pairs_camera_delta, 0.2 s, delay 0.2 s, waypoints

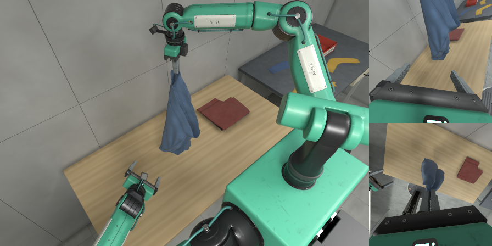R -32 -213 944, 1 65 76, 34 -72 61, 3. L -159 203 987, 13 -38 92, 81 57 12, 110. Base. Camera 1287, -1 -65 -76

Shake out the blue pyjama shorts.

R: position x=-6 y=+0 z=-3 rotation rx=-0.3 ry=+3.9 rz=+5.0 grip=+1 | L: position x=+25 y=+6 z=+14 rotation rx=+5.8 ry=+4.1 rz=-8.0 | base forward=+0 left=-1 turn_left=+0.0
